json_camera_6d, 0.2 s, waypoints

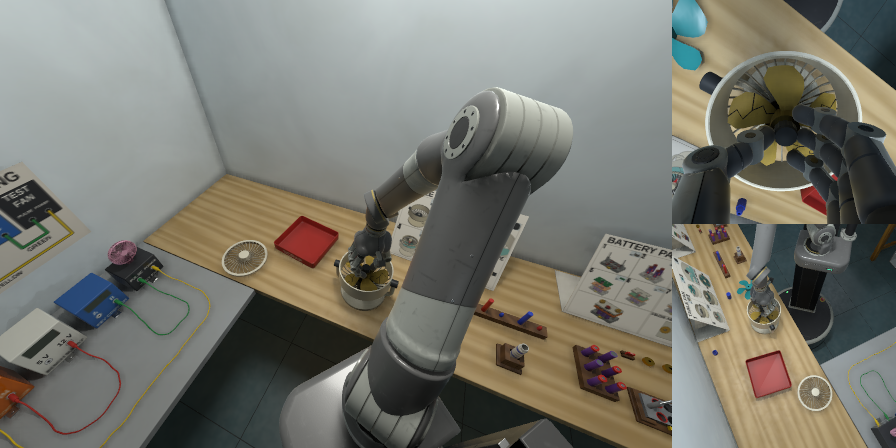R 106 141 886, -5 70 71, -99 4 -10, 25, tips 0 -23 175, 30 18 176, 0 25 179, -30 15 176. Base. Head -27 46. Camera 890, 0 -70 -72
{"arm": {"position": [0.106, 0.141, 0.886], "rotation": [0.099, 0.714, -0.693, -0.994, 0.036, -0.104], "gripper": 0.025, "thumb": [0.000, -0.023, 0.175], "index": [0.030, 0.018, 0.176], "middle": [0.000, 0.025, 0.179], "ring": [-0.030, 0.015, 0.176]}, "base": [0.000, 0.000, 0.000], "head": [-0.468, 0.801]}

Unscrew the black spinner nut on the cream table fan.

{"arm": {"position": [0.104, 0.141, 0.887], "rotation": [0.787, 0.445, -0.428, -0.616, 0.526, -0.586], "gripper": 0.011, "thumb": [0.000, -0.014, 0.172], "index": [0.030, 0.018, 0.176], "middle": [0.000, 0.016, 0.175], "ring": [-0.030, 0.014, 0.176]}, "base": [0.000, 0.000, 0.000], "head": [-0.467, 0.801]}
